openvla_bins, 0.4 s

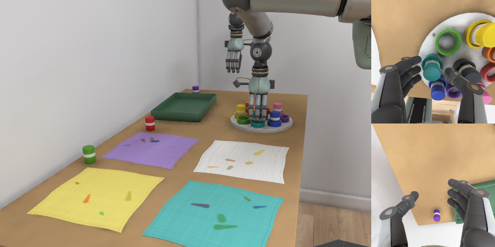R 250 -277 1639, 4 94 33, -44 31 -84, 61, tips 0 -40 145, 23 39 147, 0 38 147, -23 38 147. L 274 -36 1247, 3 95 32, 28 -32 91, 50, tips 0 34 145, 23 -32 146, 0 -33 147, -23 -33 147. Base. Camera 443, -4 -94 -33

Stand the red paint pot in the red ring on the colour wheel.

128 128 128 128 128 128 124 128 128 128 128 128 128 128 128 128 128 128 128 122 93 115 128 128 128 126 128 133 127 128 122 128 128 123 128 128 123 128 128 128 128
